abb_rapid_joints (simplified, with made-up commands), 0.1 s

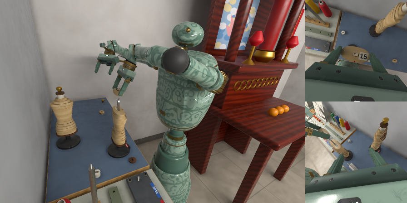R joints 76 79 -54 124 121 -68 13, 448 -251 1232, 49 58 -65, 76 -64 0, 76. L joints 115 11 -93 106 117 -105 127, 440 -18 1195, 44 -1 -90, -3 -100 0, 83. Torso joints 404. Base. Camera 696 691 1485, -51 -76 -42, -85 52 8
T_ROB_R: MoveAbsJ [76.4,79.0,-53.6,123.5,121.2,-68.1,12.8], v10, fine, tool0;
T_ROB_R: g_MoveTo 76.2;
T_ROB_L: MoveAbsJ [115.4,11.1,-93.3,106.1,116.9,-104.9,127.0], v10, fine, tool0;
T_ROB_L: g_MoveTo 83.1;
Set_torso [404.5];
Set_base [0.0,0.0,0.0];

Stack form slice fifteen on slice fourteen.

T_ROB_R: MoveAbsJ [76.6,79.0,-53.4,123.5,121.4,-68.4,13.0], v10, fine, tool0;
T_ROB_L: MoveAbsJ [113.3,11.1,-93.7,107.6,113.6,-105.1,129.4], v100, fine, tool0;
T_ROB_L: g_MoveTo 79.3;
Set_torso [403.0];
